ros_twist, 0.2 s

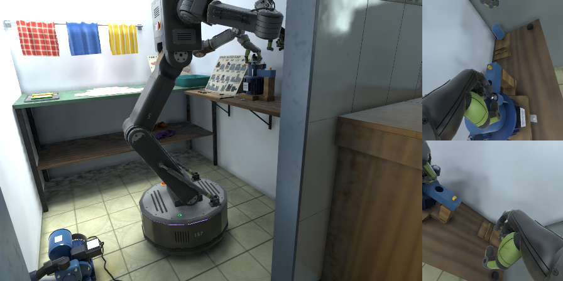R 474 -184 1035, 0 0 -100, 99 14 0, 23, tips 17 21 106, 17 73 107, 6 44 74, -10 40 66, -21 39 60. L 495 69 966, 0 1 -100, -61 80 1, 11, tips 18 -29 107, 17 -66 108, 7 -44 73, -10 -40 65, -21 -39 59. Base. Camera -329 -1296 1027, 35 88 -32, 93 -38 -3

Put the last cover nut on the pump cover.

right_twist: {linear: {x: -0.002, y: 0.001, z: 0.001}, angular: {x: 0.00, y: 0.00, z: 0.00}}
right_gripper: {position: 0.024}
right_thumb: {thumb_x: 0.000, thumb_y: 0.000, thumb_z: 0.000}
right_index: {index_x: 0.000, index_y: 0.000, index_z: 0.000}
right_middle: {middle_x: 0.000, middle_y: 0.000, middle_z: 0.000}
right_ring: {ring_x: 0.000, ring_y: 0.000, ring_z: 0.000}
right_little: {little_x: 0.000, little_y: 0.000, little_z: 0.000}
left_twist: {linear: {x: -0.002, y: -0.001, z: 0.001}, angular: {x: 0.00, y: 0.00, z: 0.00}}
left_gripper: {position: 0.010}
left_thumb: {thumb_x: 0.000, thumb_y: 0.000, thumb_z: 0.000}
left_index: {index_x: 0.000, index_y: 0.000, index_z: 0.000}
left_middle: {middle_x: 0.000, middle_y: 0.000, middle_z: 0.000}
left_ring: {ring_x: 0.000, ring_y: 0.000, ring_z: 0.000}
left_little: {little_x: 0.003, little_y: 0.002, little_z: 0.006}
cmd_vel: {linear: {x: 0.000, y: 0.000}, angular: {z: 0.00}}
